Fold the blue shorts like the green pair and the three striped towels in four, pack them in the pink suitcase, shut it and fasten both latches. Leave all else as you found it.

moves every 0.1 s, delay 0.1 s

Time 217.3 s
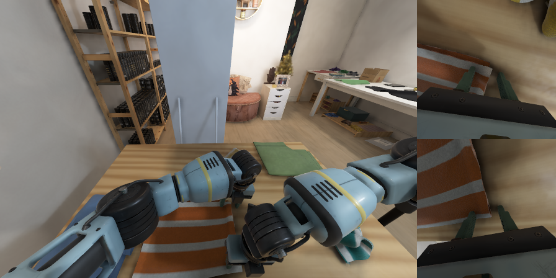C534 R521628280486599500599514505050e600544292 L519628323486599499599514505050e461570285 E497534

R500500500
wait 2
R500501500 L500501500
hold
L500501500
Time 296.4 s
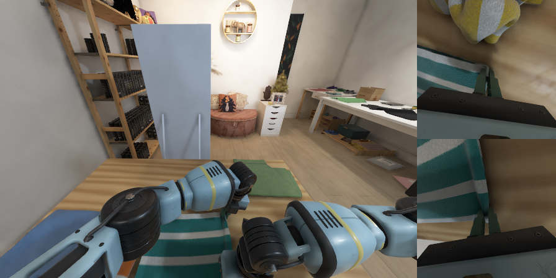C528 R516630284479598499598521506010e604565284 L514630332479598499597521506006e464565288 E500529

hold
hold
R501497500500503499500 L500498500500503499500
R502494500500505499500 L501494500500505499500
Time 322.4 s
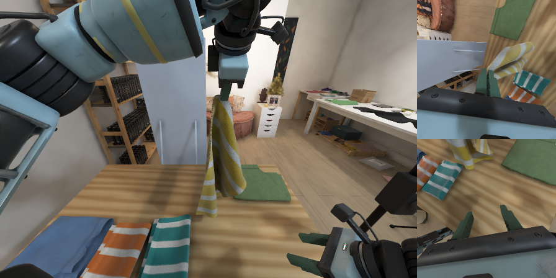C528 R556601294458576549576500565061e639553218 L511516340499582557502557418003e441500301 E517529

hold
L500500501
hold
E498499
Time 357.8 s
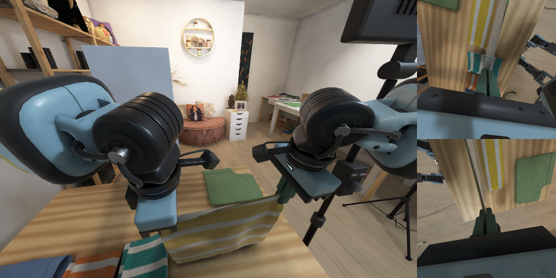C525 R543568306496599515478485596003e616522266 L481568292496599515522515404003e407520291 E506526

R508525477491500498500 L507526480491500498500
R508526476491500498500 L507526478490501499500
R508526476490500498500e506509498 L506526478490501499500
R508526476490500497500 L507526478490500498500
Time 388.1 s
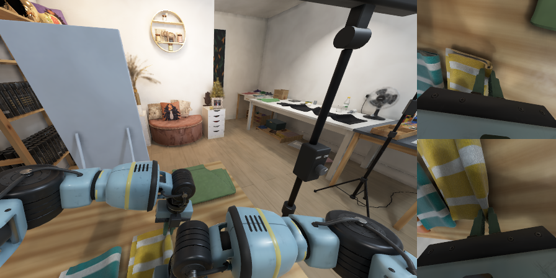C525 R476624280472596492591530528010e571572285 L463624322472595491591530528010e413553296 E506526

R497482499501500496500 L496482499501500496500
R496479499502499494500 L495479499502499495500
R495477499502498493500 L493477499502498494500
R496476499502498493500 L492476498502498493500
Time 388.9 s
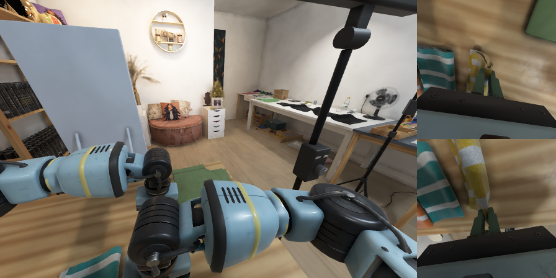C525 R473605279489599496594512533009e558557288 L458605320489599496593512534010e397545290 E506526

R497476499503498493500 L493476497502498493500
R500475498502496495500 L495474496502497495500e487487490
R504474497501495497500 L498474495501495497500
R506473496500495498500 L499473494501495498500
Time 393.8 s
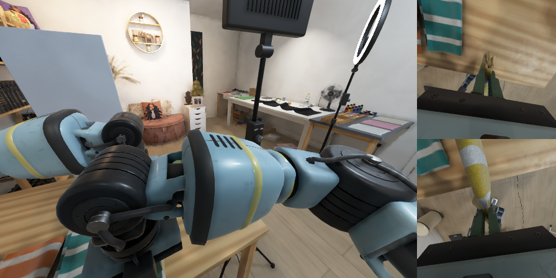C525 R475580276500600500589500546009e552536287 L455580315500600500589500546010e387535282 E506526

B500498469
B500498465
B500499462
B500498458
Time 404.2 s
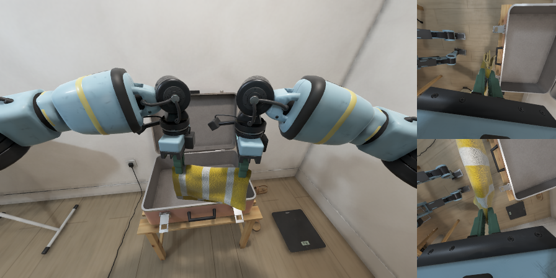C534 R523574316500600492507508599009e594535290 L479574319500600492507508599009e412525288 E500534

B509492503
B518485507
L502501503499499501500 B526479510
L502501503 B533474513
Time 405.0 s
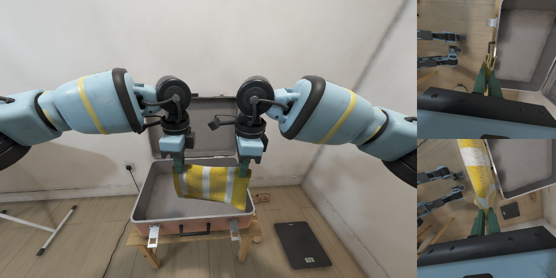C534 R523574316500600492507508599009e595535293 L479574319499600491507509599009e414525290 E500534

B539469515
B534473513
B528478511
B521484508
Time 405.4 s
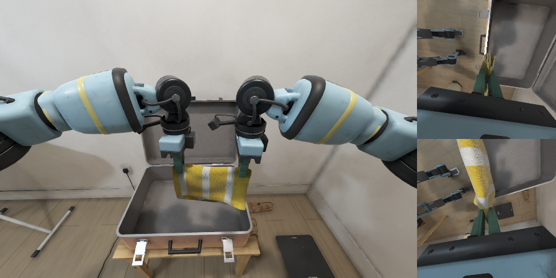C534 R523574316499600492507508599009e593535290 L479574319499600491507509599009e412525288 E500535

B512490505
hold
hold
hold
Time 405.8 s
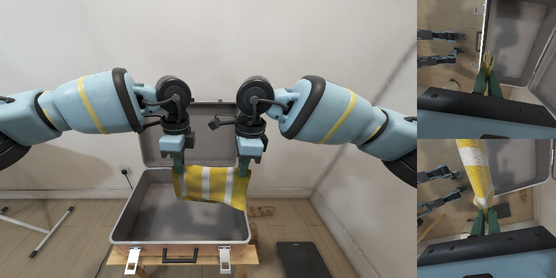C534 R523574316499600492507508599009e593535290 L479574319499600491507509599009e412525288 E500535

hold
hold
hold
hold
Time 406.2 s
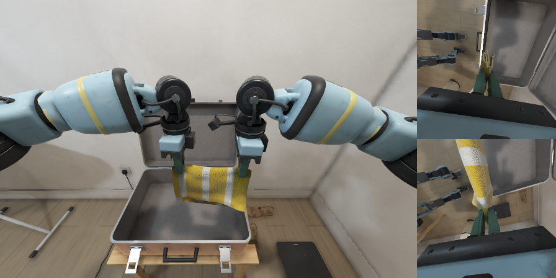C534 R523574316500600492507508599009e594535290 L479574319499600491507509599009e412525288 E500534

hold
hold
hold
hold
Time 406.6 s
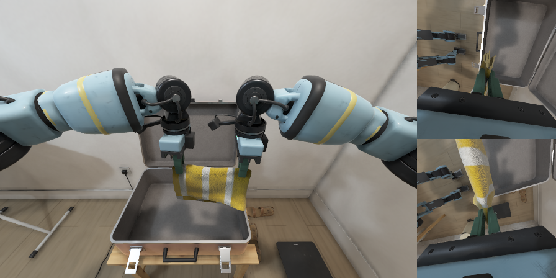C534 R523574316500600492507508599009e594535290 L479574319499600491507509599009e412525289 E500534

hold
hold
hold
R500502500 L500502500
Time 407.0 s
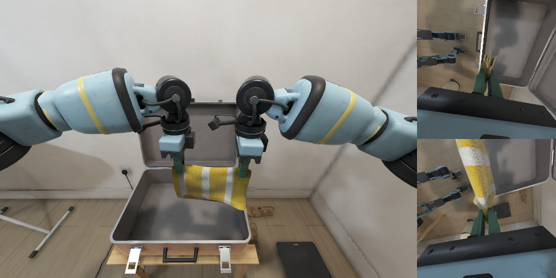C534 R523574316500600492507508599009e594535290 L479574319499600491507509599009e412525289 E500534

R500506500e499510502 L500506500e500509502
R500512500e499520503 L500512500e499518503
R500518500e499525504 L500518500e499523504
R500521500e500527504 L500521500e499525504
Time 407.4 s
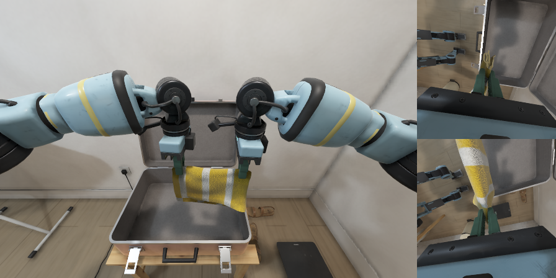C534 R523575315500600492507508599009e594539291 L479575319499600491507509599009e412529289 E500534

R500525500499500500500e500532504 L500526500499500500500e499530504
R500523500e500529504 L500523500e499528504
R500522500e500527504 L500522500e499526504
R500522500e500527504 L500521500e499525504
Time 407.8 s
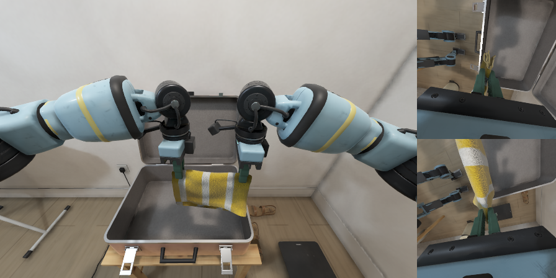C534 R523575312499600491508509599009e594542289 L479576316499600490507510599009e411532288 E500534

R500522500e500527504 L500522500e499526504
R500522500e500527504 L500522500e499527504
R500522500e500526504 L500522500e499526504
R500523500e500527504 L500523500e499526504
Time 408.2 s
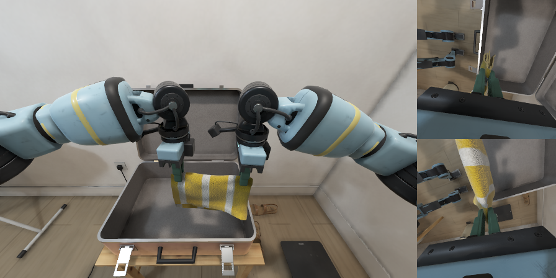C534 R523575310500600491508509599009e594544288 L479576313499600490507510599009e411533287 E500534

R500523500e500527504 L500523500e499526504
R500522500e500526504 L500522500e499526504
R500521500e500525504 L500521500e499525504
R500520500e500524504 L500520501e499524504
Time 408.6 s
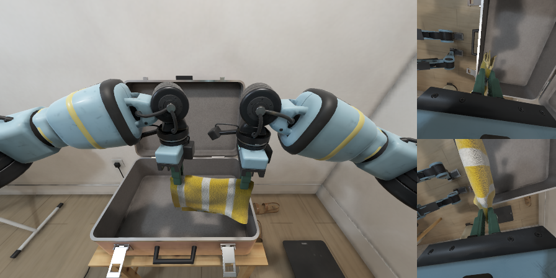C534 R523575307500600491508509599009e594544287 L479576311499600490507510599009e411533286 E500534

R500519500e500524504 L500519501e499523504
R500518500e500523504 L500518500e499523504
R500517500e500522504 L500517500e499522504
R500516500e500521505 L500516500500499500500e499521504
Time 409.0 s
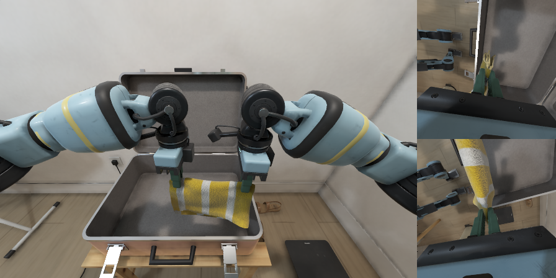C534 R523575305500600491508509599009e594547287 L479576308499600490507510599009e410536285 E500534

R500518500e500524505 L500518500e498524505
R500517500e499524506 L499517499e499524505
R500512500501499500500e499521506 L500512499e499522505
R500506499e499514504 L500506500e500515504
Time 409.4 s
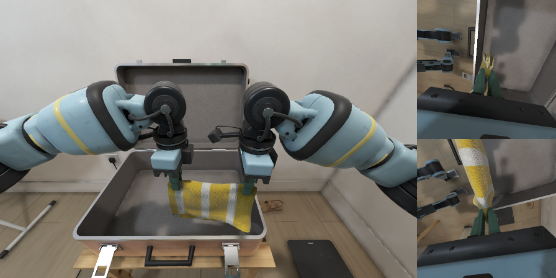C534 R523573302499600491508509599009e593546286 L479574305499600490507510599009e410535284 E500534

R500502499e499506502 L500502500e501507501
Re499501500 L500499500501500500500
hold
hold
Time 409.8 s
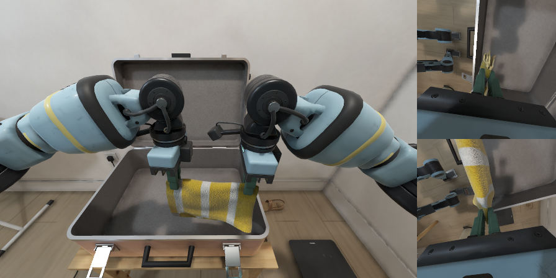C534 R523571300499600492507508599009e593546285 L479571304499600491507509599009e410535284 E500534

hold
L500501500
hold
hold
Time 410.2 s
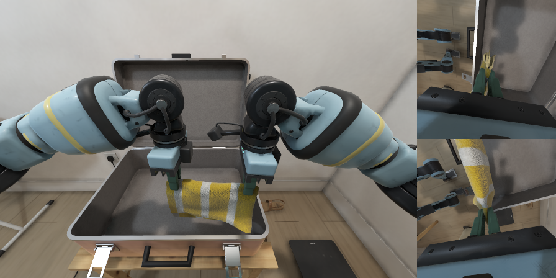C534 R523571300500600492507508599009e593546285 L479571304499600491507509599009e410535284 E500534

R500500500
hold
hold
R501508502499499500500e503500499 L501509500499498500500e500501500
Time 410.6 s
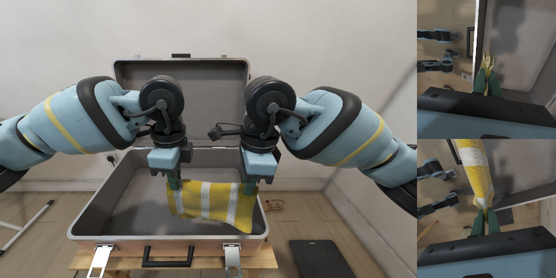C534 R523571300500600492507508599009e593546285 L479571304499600491507509599009e410535284 E500534

R503520504498497500500e507500497 L502520501498497500500e500500500
R504527506497497500500e510498496 L503527502497497500500e500499500
R504528507497497501500e509494497 L503527502497497500500e501499500
R504528507497496501500e507494497 L503528501497496500500e503504502
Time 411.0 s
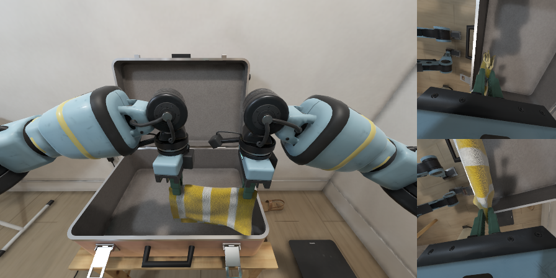C534 R525579302500599489504511599009e596545284 L480580304499599488504512599009e410535284 E500534

R505528507497496500500e504501498 L504528502497496500500
R504527507497497500500 L504528502497496500500
R504528507497497500500 L503528501497496500500
R503527505496497500500 L502527501496498500500
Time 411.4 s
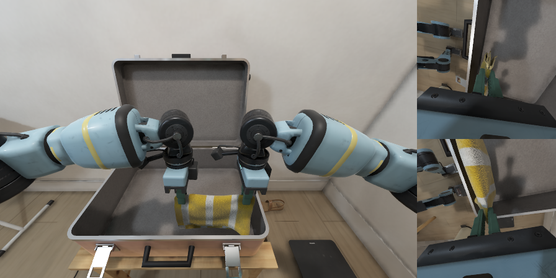C534 R526590305500599485500515599009e597546284 L482591305500599484499516599009e411539285 E500534

R501526502494498500500 L501526500495499500500
R500526500493499500500 L500526500493499500500
R500526500493500500500 L500525500493500500500
R500522502493500500500 L500522502494500500500
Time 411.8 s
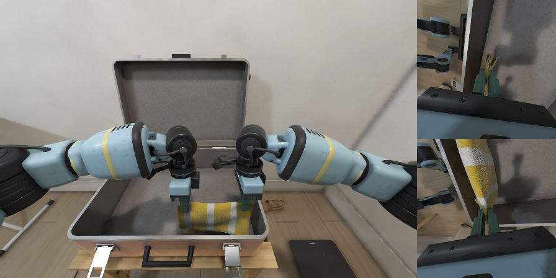C534 R527603306501597476497524597009e595554284 L482603305501597475497525597009e414548285 E500534

R500518505494500500500 L500518505494500500500
R500515508495500500500 L499515508495500500500
R501515509495500500500 L499515508495500500500
R500513510 L500514509
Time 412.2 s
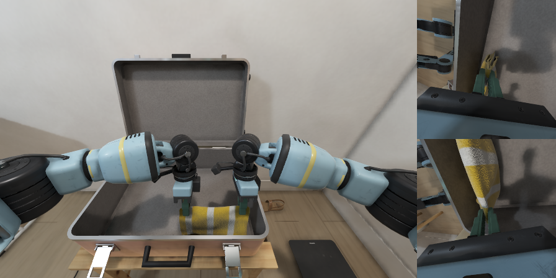C534 R527611309501595468498532595009e591558284 L482611308501595468497532595009e417552286 E500534

R500512512 L500513511
R500511513 L500510513
R500511513 L500510514
R500511513 L499511514
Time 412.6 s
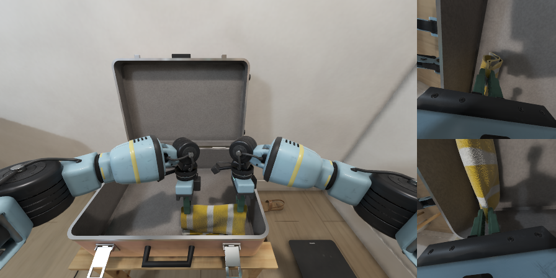C534 R527616314501594467498533594009e587560285 L482616313501594466497534594009e421555287 E500534

R500511514 L499511514
R500512514 L500512513
R500513513 L500513513
R500514513 L500514512
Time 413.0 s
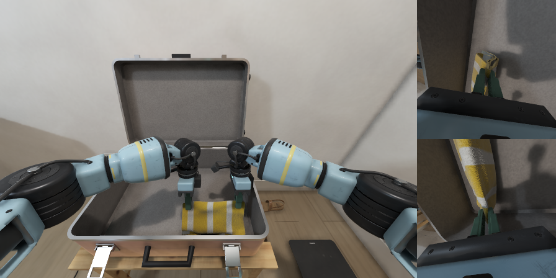C534 R526621320500594467498533594009e583562286 L482621319501594466497534594009e426557287 E500534

R500514513 L500514512
R500514512 L500515512499500501500
R500514512 L499515513
R501515512 L500515512
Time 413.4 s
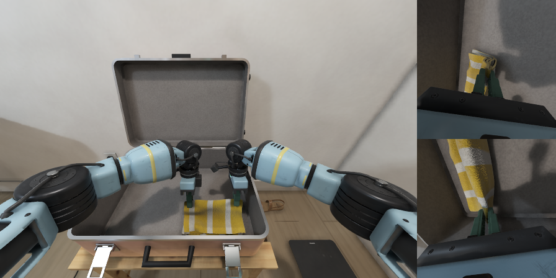C534 R526626325500594467498533594009e578563287 L482627324501594466497534594009e431559287 E500534

R500517511 L500516511
R500518510 L500518510
R500518510 L499518509
R500513507 L500513506
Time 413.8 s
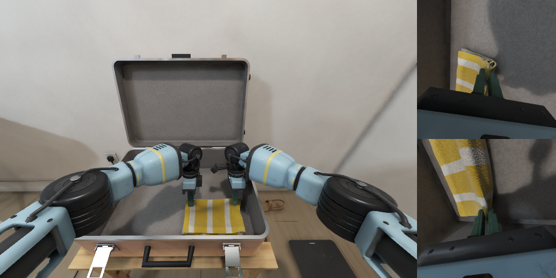C534 R526633330500594467498533594009e571566287 L481634329501594465497535594009e439563287 E500534

hold
hold
hold
R500502502502500499523 L499502502503500500523
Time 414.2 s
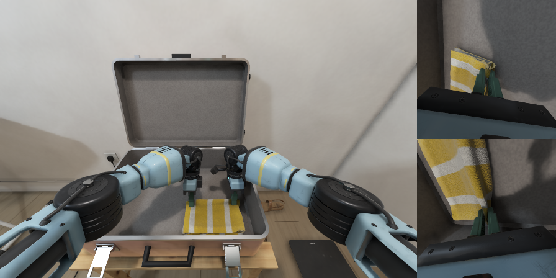C534 R526636331500594467498533594009e568567287 L481637330500594465497535594009e443565286 E500534

R500503503505500500500 L499504503506500500500
R500504503507500500500 L500505503507500500500
R501504502507500500500 L501504503507500500500
R500502503507500500500 L500501504507500500500
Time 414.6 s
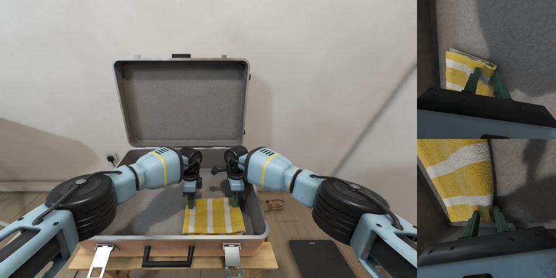C534 R526638332501596473498527596032e571567286 L481638331500596472497528596032e439564286 E500534

R499500505507500501500 L500499505507500499500
R499499506507500500500 L500499506507500499500
R500499506507500500500 L500500506507500500500
R500499509509500500500 L500500509509500500500
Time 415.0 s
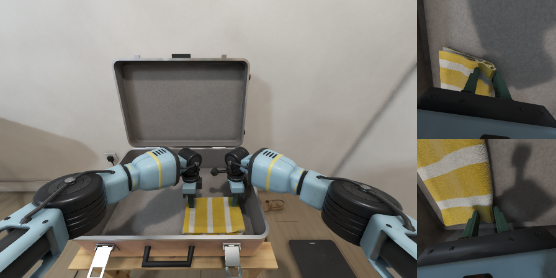C534 R526638334501599483498517599032e575567286 L481638333501598482497518598032e434563286 E500534

R500499512511500500500 L500500512511500500500
R499499513511500500500 L500500513512500500500
R500500513511500501500 L500500513512501500500
R500500514512500501500 L500500514512500500500
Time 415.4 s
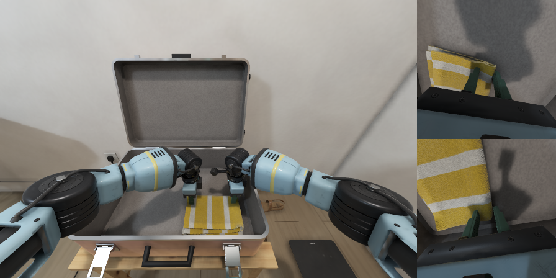C534 R526638340500600500498500600032e580566286 L481638338500600499497501600032e429562286 E500534

R500498512511500500500 L500498512510500500500
R500485504 L500486504
R500472496500500500500 L500472496500500500500
R500465491497500500500 L500464491497500500500
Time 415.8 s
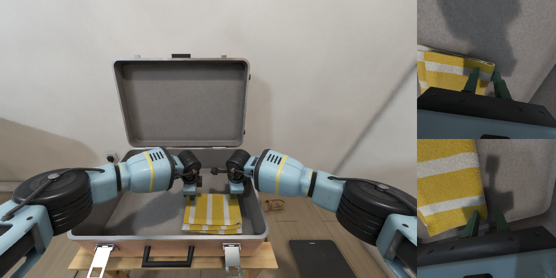C534 R526633343500599512498488599032e583563285 L481634341499599510497490599032e426558287 E500534

R500465489496500500500 L500465490495500500500e492478502
R500465490495500500500 L499465491495500500500
R500467491495500500500e504481503 L500467491496500500500
R500479494 L500479494
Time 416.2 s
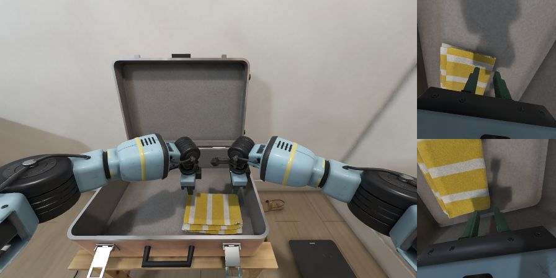C534 R526620339500600507498493600032e586558286 L481621338500600505497495600032e423551287 E500534

hold
hold
hold
hold
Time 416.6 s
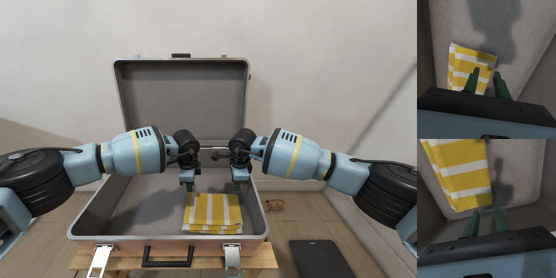C534 R526615337500600504498496600032e587554287 L481615336500600504497496600032e422548287 E500534

R500500500
R500498500 L500498500
R500493500e499496498 L500494500e501497498
R500487501e498490497 L500487500e502493497
R500482501501500500500e497484496 L500482500e503488495
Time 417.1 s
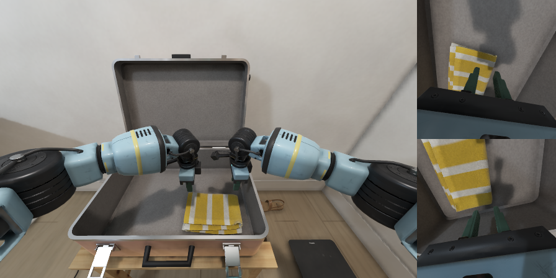C534 R526614338500600504498496600032e587555287 L481615337500600503497497600032e422550288 E500535

R500479500e497481495 L500478500e504484495
R500473500e497477495 L500474500e504480495
R500474499e496477496 L500474500e503480495
R500478500e496479496 L500477500e504481495
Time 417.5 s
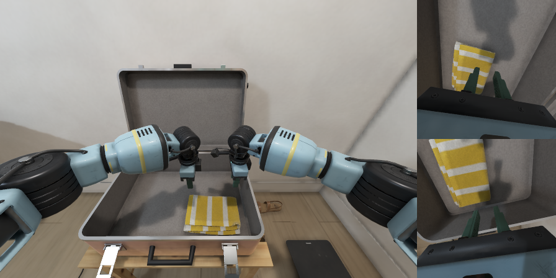C534 R526613342500600505498495600032e585555288 L481614341500600503497497600032e424551289 E500534

R500479500e496479496 L501478500e504481496
R500478500e497479497 L500479500e504481496
R500480500e497480497 L500480501e503482496
R500482501e497481497 L500482500e503483496
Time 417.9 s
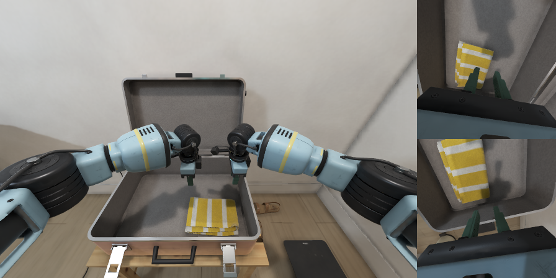C534 R526614344500600505498495600032e584557290 L481614343500600504497496600032e425553290 E500534

R500481501e497480497 L500481500e503482496
R500479500e497479497 L500479500e503481497
R500479500e497479497 L500478500e503480497
R500478500e497479497 L500478500e503480497
